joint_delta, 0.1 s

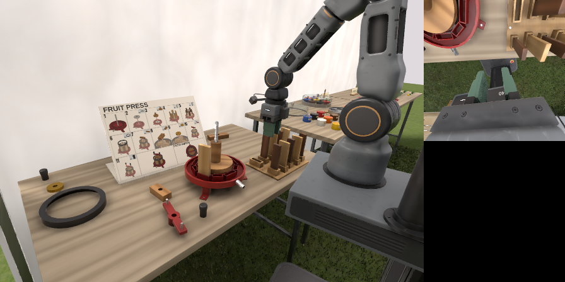R joints 13 2 140 1 38 -7, 335 -60 213, 0 1 -100, -11 -99 -1, 30. Torso joints 519. Base. Camera 58 719 500, 52 -76 -38, -82 -58 3

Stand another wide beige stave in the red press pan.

R603515485490499427500 B500500500
